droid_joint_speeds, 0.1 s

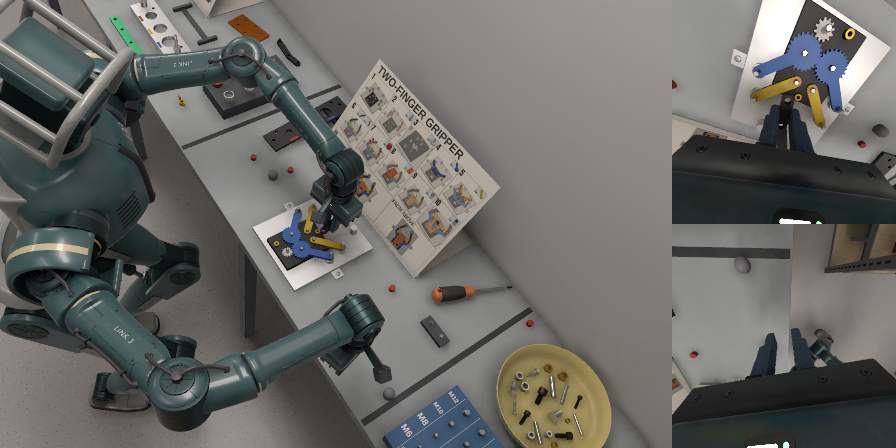R joints 108 48 -108 77 -77 88 -107, 541 -328 906, 0 0 -100, -72 -70 0, 22. L joints 107 3 -114 62 -63 79 94, 540 4 875, -1 1 -100, -66 75 1, 15. Torso joints 280. Base. Camera 360 -699 1995, 14 52 -84, 99 -7 13

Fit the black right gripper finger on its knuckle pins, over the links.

[0.00, 0.00, 0.00, 0.00, 0.00, 0.00, 0.01, 0.80, -0.18, -0.50, 0.05, -0.76, 0.03, 0.16, -0.18, 1.00, 0.000, 0.000, 0.000, 0.00]
